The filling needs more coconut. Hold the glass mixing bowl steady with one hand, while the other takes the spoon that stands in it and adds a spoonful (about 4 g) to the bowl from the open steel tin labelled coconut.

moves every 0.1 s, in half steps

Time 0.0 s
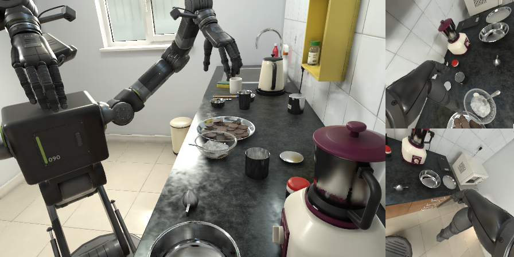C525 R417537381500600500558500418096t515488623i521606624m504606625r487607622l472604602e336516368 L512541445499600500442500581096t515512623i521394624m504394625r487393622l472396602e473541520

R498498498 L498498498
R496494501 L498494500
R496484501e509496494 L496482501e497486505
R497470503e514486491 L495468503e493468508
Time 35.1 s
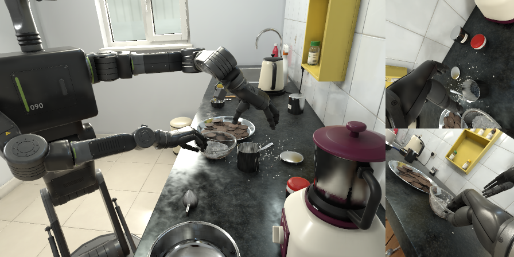C525 R493612448552582524574442535000t515541624i521554626m504557625r488563621l472553609e383578387 L538581428505594533404495528096t516512623i521394624m504394625r487393621l471396602e492541496

L492512520469474501500
L492512520471474500500
L490514521471474500500
L491510516475478499500
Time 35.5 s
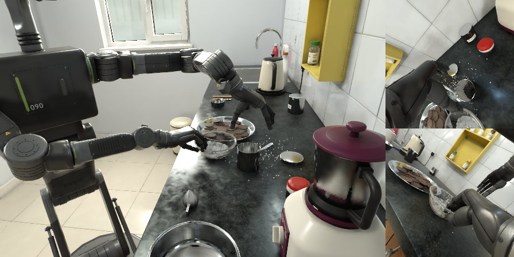C525 R493612448552582524574442535000t515541624i522554626m504557625r488563621l472553609e383578387 L537585431500600509400499508096t516512623i521394624m504394625r487393621l471396602e490542505

L493508514482482500500
L495504507490490500500
hold
hold
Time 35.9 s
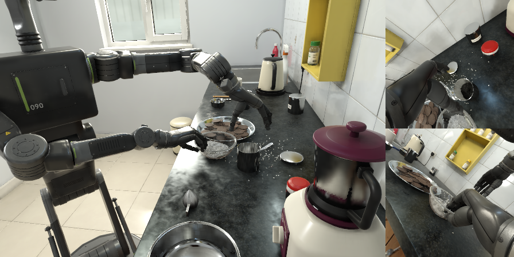C525 R493612448552582524574442535000t515541624i522554626m504557625r488563621l472553609e383578387 L536587433500600500400500499096t516512623i521394624m504394625r487393621l471396602e489543509

L496496501500500500500
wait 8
Ri497480490r500497499
hold
L498498498t499497501i500503501m500503500r500503500l501502501
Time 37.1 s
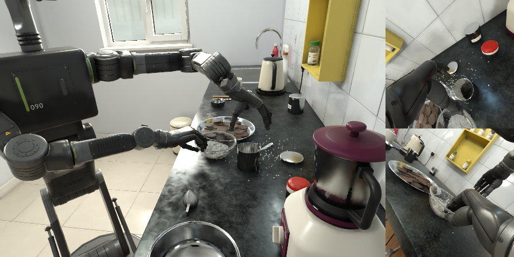C525 R492612449552582524574442535000t515541624i522554626m504557625r488563621l472553609e383578387 L536586433500600500400500499096t516512623i521394624m504394625r487393621l471396602e489543509

L498508498
L498524498
L497546497
L497564495
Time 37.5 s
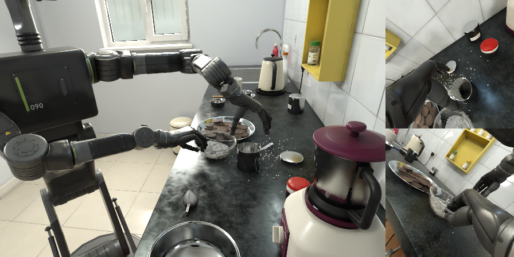C525 R492612449552582524574442535000t515541624i521554626m504557625r488563621l472553609e383578387 L536592432500600500400500499096t515509624i521397625m504397625r487396622l472398603e489544509

L497568495
L497562497e501508496
L498554498
L498542500
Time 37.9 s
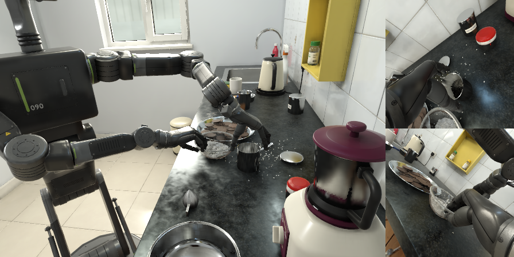C525 R492612449552582524574442535000t515541624i521554626m504557625r488563621l472553609e383578387 L536606432499600500400499499096t515509624i521397625m504397625r487396622l472398603e489546507

L496532501
L496524501
L498512500
hold
